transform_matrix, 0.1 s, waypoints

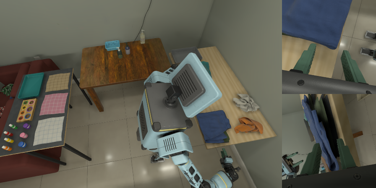R 494 -262 853, 26 90 -34, -7 -34 -94, 32. L 403 125 976, 22 -36 -91, -98 -5 -21, 50. Base. Camera -195 -453 2207, 5 55 -83, 99 -14 -4
right matrix: 0.963 -0.072 0.261 0.494 -0.270 -0.336 0.902 -0.262 0.023 -0.939 -0.343 0.853; gripper: 0.032
left matrix: -0.035 -0.976 0.216 0.403 -0.932 -0.046 -0.359 0.125 0.360 -0.214 -0.908 0.976; gripper: 0.050
base: 0.000 0.000 0.000

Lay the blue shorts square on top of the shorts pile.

right matrix: 0.962 -0.070 0.263 0.497 -0.271 -0.335 0.902 -0.256 0.025 -0.940 -0.341 0.851
left matrix: -0.039 -0.973 0.227 0.403 -0.932 -0.046 -0.360 0.126 0.361 -0.225 -0.905 0.975
